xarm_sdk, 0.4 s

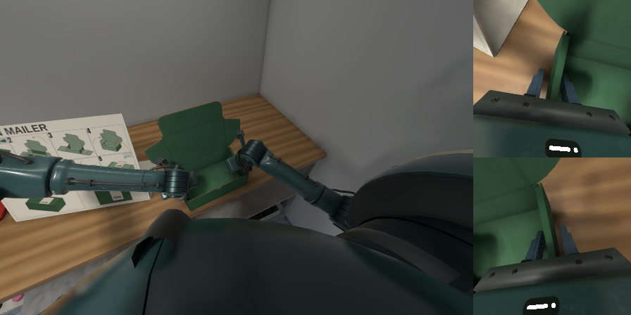R 474 -157 25, 50 8 -86, 15 -99 -1, 32. L 448 62 23, 49 9 -86, 16 -99 -1, 32. Base. Head -20 50. Camera 102 -26 544, 60 -22 -77, -34 -94 0
right.set_servo_cartesian([474.2, -156.7, 24.6, -179.4, -30.8, 8.1])
right.set_gripper_position(248)
left.set_servo_cartesian([447.7, 62.0, 23.3, -179.2, -30.1, 8.7])
left.set_gripper_position(248)
base.move(0.0, 0.0, 0.0)
head.move(-19.9, 50.1)

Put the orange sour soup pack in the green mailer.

right.set_servo_cartesian([445.3, -163.0, 84.4, -179.7, -30.8, 8.0])
left.set_servo_cartesian([422.4, 65.1, 87.2, -179.6, -29.2, 8.5])
